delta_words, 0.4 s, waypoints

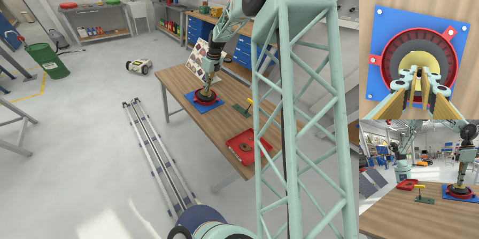R 215 586 783, 0 100 0, 83 0 55, 8. Base. Camera 696, 0 78 62, 100 0 0

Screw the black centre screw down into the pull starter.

R up 1 cw 10 open 15 B500500500
